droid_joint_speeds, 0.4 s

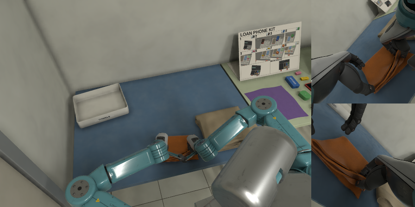R joints 103 12 -106 116 48 -94 118, 466 -11 828, 2 -1 -100, 99 -16 2, 10, tips 15 30 125, 22 53 126, 4 56 126. L joints 100 49 -92 132 48 -70 70, 488 123 891, 6 -3 -100, -94 34 -7, 65, tips 15 -7 124, 21 -87 125, 4 -87 126. Torso joints 203. Base. Camera 4 278 1781, 64 -18 -75, -33 -94 -6

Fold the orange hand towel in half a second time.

[0.00, 0.00, 0.00, 0.00, 0.00, 0.00, 0.00, 1.00, 0.000, -0.003, 0.000, 0.000, -0.002, -0.001, 0.000, -0.009, 0.000, 0.00, 0.00, 0.00, 0.00, 0.00, 0.00, 0.00, 0.32, 0.000, 0.000, 0.000, 0.000, 0.000, 0.000, 0.000, 0.000, 0.000, 0.000, 0.000, 0.000, 0.000]
